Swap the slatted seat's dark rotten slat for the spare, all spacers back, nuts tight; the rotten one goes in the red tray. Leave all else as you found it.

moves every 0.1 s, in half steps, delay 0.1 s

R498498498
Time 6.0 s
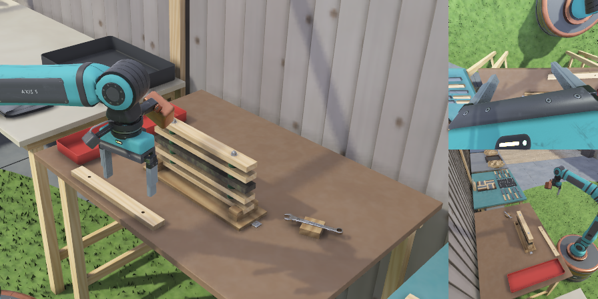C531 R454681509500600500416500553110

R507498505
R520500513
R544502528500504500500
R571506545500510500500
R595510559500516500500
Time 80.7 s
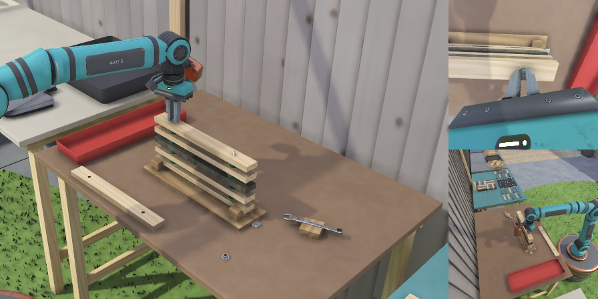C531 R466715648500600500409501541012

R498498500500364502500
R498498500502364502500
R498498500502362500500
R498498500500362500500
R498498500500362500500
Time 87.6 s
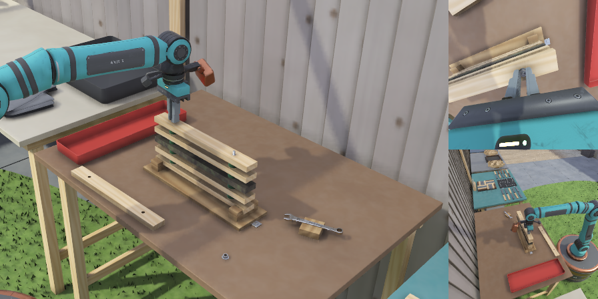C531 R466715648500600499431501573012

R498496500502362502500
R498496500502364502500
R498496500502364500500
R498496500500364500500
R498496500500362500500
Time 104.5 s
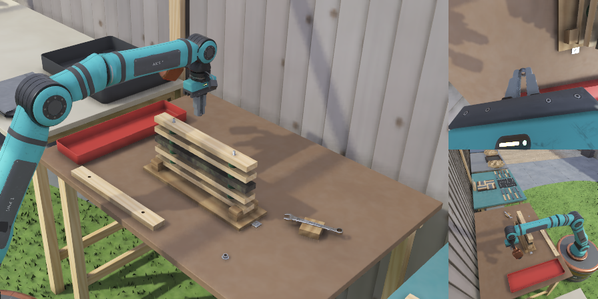C531 R485734695499600499429499430012

R540576612
R539580608
R534582598
R527582581
R520570554
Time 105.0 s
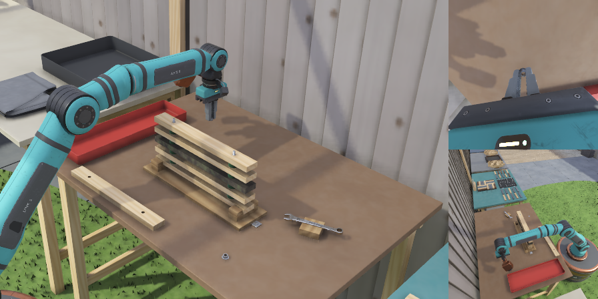C531 R494750718499600499429499430012

R510554527
R501536510
R498524502
R498514500
R498508500
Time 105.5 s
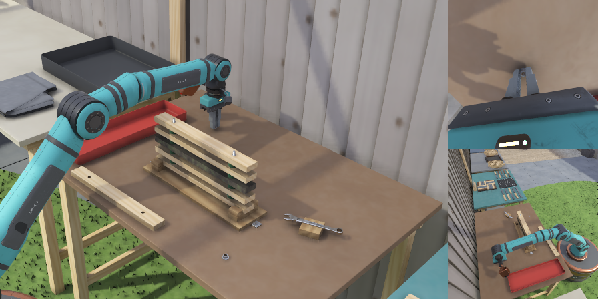C531 R497762725500600500429500430012

hold
hold
R498498498
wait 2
R498498498500500500513
hold
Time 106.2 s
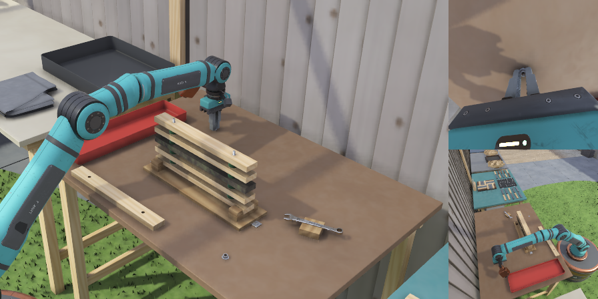C531 R497763725500600500429500429022

hold
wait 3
R498480500
R498460500
R498426498
R497398494
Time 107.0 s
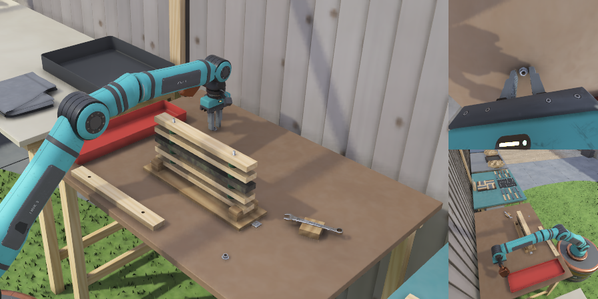C531 R497760725500600500429500429025

R497372490
R498362486
R497358480
R498358474
R499358464
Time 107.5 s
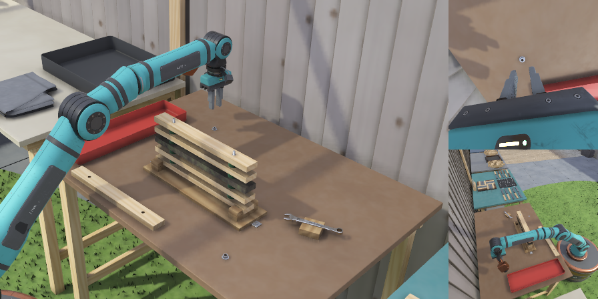C531 R497737724500600500429500429025

R498360456
R498364446
R499370437
R500376425
R498384413500500498500
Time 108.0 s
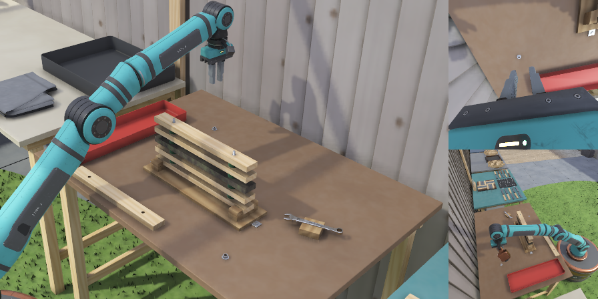C531 R498709715500600500429500429025

R497400406
R494432426
R494464456
hold
hold
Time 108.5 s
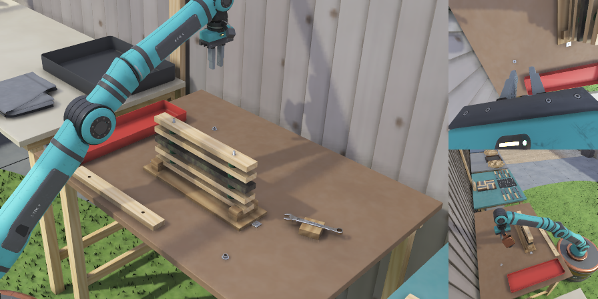C531 R497691699500600500429501429025

hold
hold
R496496499
R495498497
R498500482
